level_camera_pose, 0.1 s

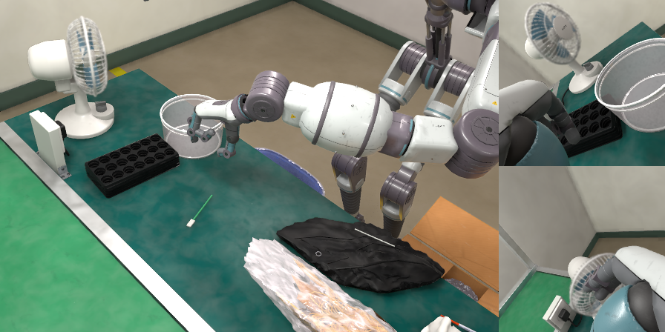R -162 537 1239, -26 60 -76, -87 20 46, 119, tips 21 -14 152, 30 130 154, 6 130 155. L -49 821 1002, -19 98 -3, 84 15 -53, 35, tips 23 -21 141, 22 -99 148, 8 -54 93. Camera 961, 4 66 75, 100 -6 0
R459634560474560424413520546119t500500500i500500500m500500500 L488705501481598497584515447035t500500500i500500500m500500500

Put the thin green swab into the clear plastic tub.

L486714491488599500588511453027t501494492i503509487m500501501
